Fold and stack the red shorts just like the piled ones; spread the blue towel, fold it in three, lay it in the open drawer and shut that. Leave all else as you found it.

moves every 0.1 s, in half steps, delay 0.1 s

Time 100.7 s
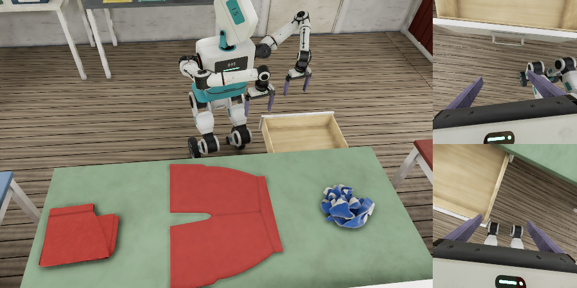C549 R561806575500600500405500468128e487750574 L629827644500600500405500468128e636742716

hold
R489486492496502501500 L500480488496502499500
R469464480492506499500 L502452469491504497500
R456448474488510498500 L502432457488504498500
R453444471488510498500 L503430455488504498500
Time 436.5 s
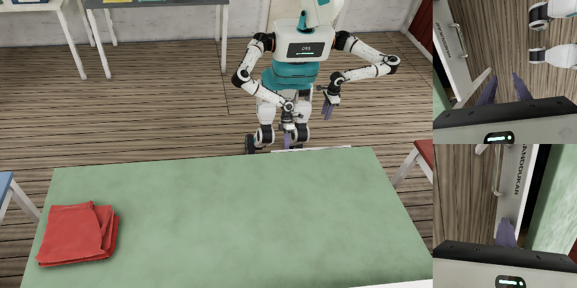C549 R604850538505583444508444418000e536761593 L666830592501600495490505599043e738751612

hold
R502502488
R502500484
R503500477
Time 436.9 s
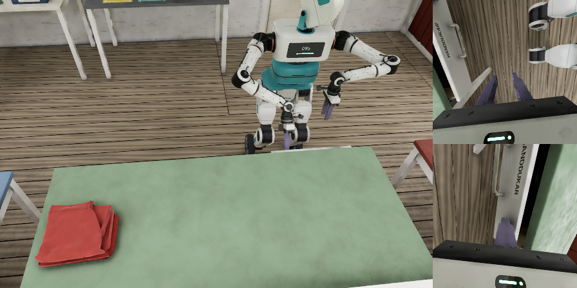C549 R605850538505582443508443418000e536761593 L666830592501600495490505599043e738751612

R502502471
R502502471496500499500
R502502471
R502502471
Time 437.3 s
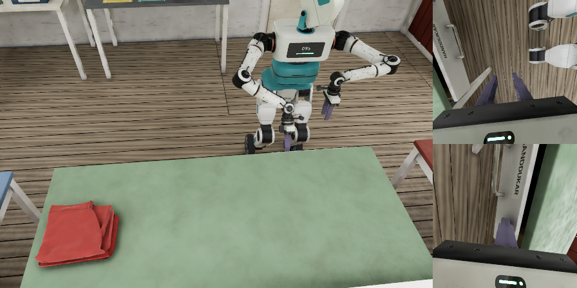C549 R605850534505582443507443418000e537762593 L666830592501600495490505599043e738751612

R502502471
R502502475e511494494
R501502480e506496497
R502502484e502502500
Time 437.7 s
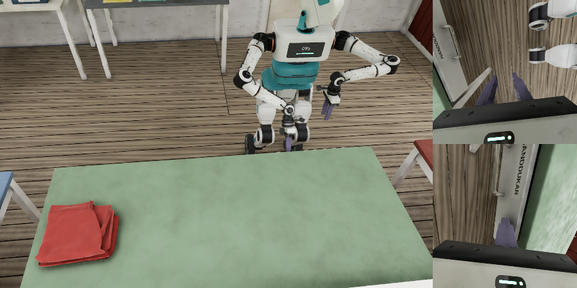C549 R605850531505582443507442419000e539761592 L666830592501600495490505599043e738751612

R502502484e502502500
R501502482e508500497
R501502482
R501502482
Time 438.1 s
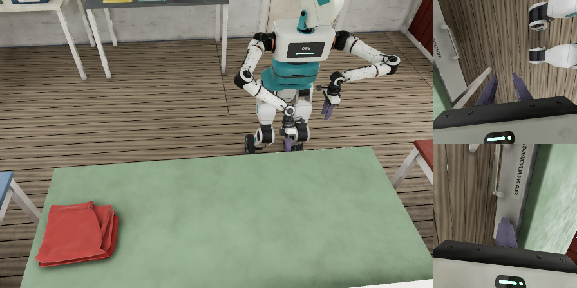C549 R605850529506582443507442419000e540761592 L666830592501600495490505599043e738751612

R501502482
R501502482
R502502484
R502502486
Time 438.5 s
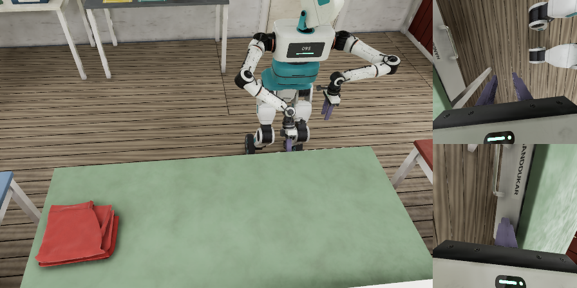C549 R605850527506582443507442419000e540761592 L666830592501600495490505599043e738751612

hold
hold
R501502492
R499500494
R501500492
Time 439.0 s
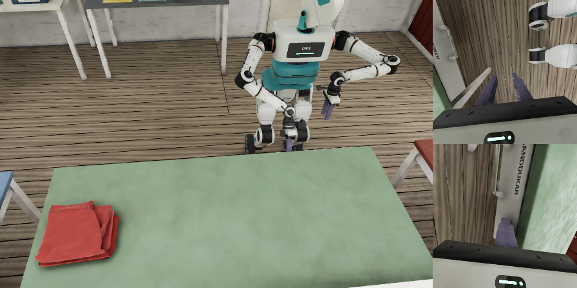C549 R605850527506582443507442419000e540761592 L666830592501600495490505599043e738751612

R501500490
R500502488
R502502486
R502502484
R502502484
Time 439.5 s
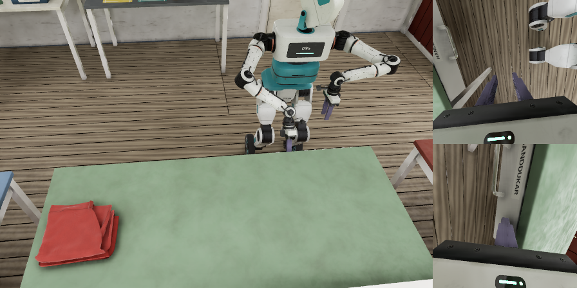C549 R605850527505582443507443418000e540761592 L666830592501600495490505599043e738751612

R501502482
R501502480
hold
hold
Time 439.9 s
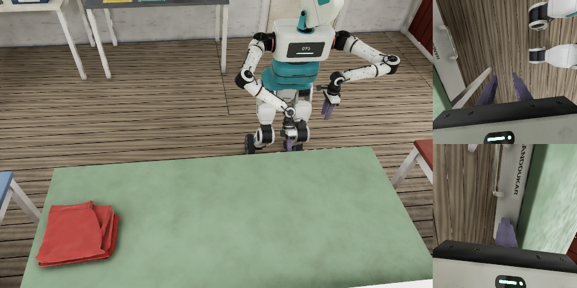C549 R606850527505582443507443418000e541761592 L666830592501600495490505599043e738751612

R500500500
R497498521498500500500
R496496531500500500500
R497494533502500500510
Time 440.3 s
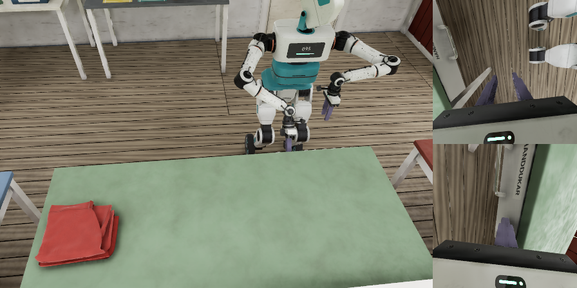C549 R605850531505582443507443418000e538761592 L666830592501600495490505599043e738751612

R498488539506500501508
R495482547512500502513
R496478553514500502500
R496478553516500500510e486472504
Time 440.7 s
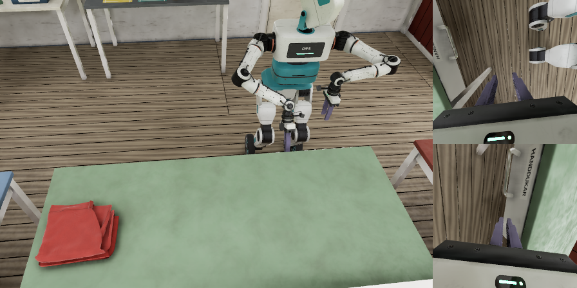C549 R604846541505586449508449415010e535757593 L666830592501600495490505599043e738751612

R495478551516500502500
R495478551516500502504
R496478553516500502500
R494476553518500501505
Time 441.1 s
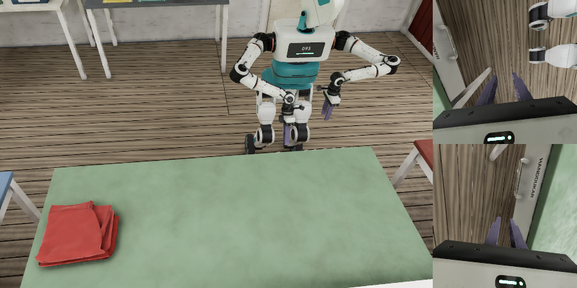C549 R603842551504591458508458410024e533753594 L666830592501600495490505599043e738751612

R496474553518500501500
R496474553519500503505
R496472553519500503500
R494474553520500501504e495474505
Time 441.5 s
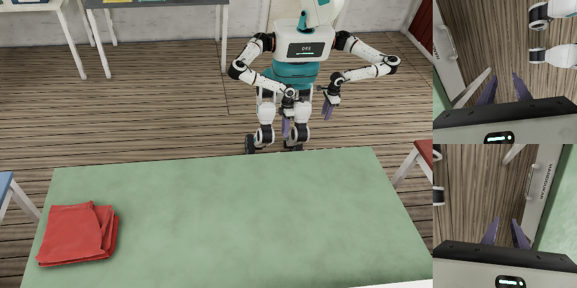C549 R602835564503596473509473404034e530748596 L666830592501600495490505599043e738751612

R496474553518500501500e493476505
R496474553518500501505
R494472555518500501500
R495474549518500501500
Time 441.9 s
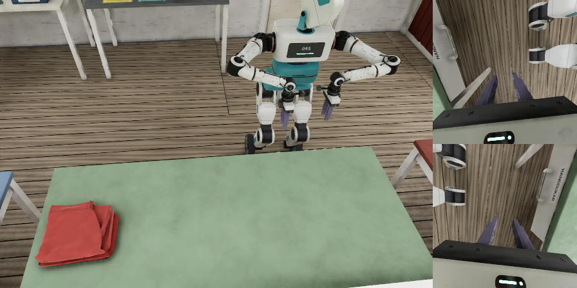C549 R601829576502599486509486401043e527744597 L666830592501600495490505599043e738751612

R498484531
R499496510504500501500
hold
hold
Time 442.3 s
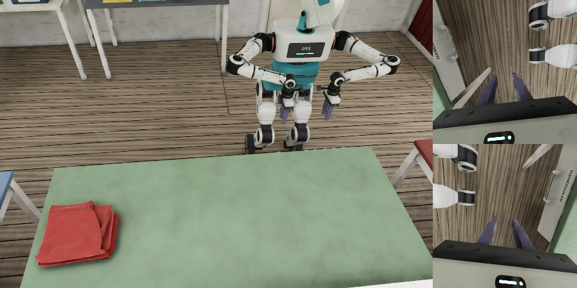C549 R601827580501600491509491401043e527743597 L666830592501600495490505599043e738751612

hold
hold
hold
hold
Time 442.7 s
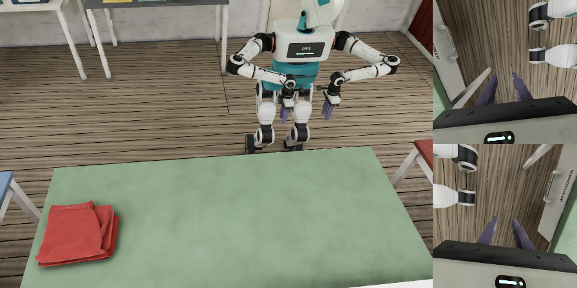C549 R601827580501600491509491401043e527743597 L666830592501600495490505599043e738751612

hold
hold
hold
hold
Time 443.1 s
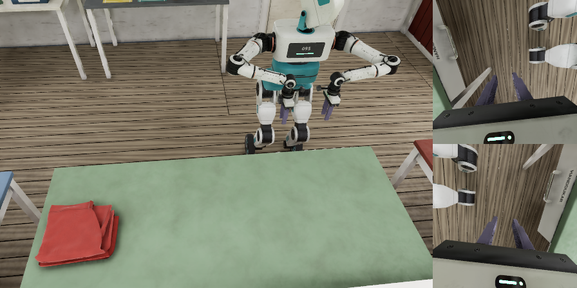C549 R601827580501600491509491401043e527743597 L666830592501600495490505599043e738751612

done
